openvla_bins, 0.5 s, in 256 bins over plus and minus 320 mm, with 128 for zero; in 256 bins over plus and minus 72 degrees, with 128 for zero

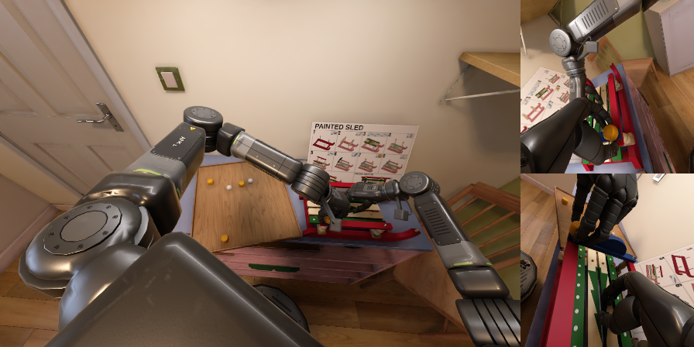R 345 129 658, 0 65 76, -83 -42 36, 16, tips 15 31 124, 23 62 125, 7 62 125, -10 40 66, -22 39 59. L 220 142 559, 0 66 75, -97 18 -16, 32, tips 16 -23 125, 24 -70 125, 6 -70 125, -10 -40 66, -22 -39 59. Base. Head 34 49. Camera 659, 0 -66 -75

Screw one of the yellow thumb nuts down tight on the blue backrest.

128 128 128 128 128 128 78 128 128 128 128 128 128 128 128 128 128 128 128 128 128 128 128 128 127 128 79 72 86 128 128 128 128 128 128 128 128 128 128 128 128 128 128 128 128 128 128 128 128
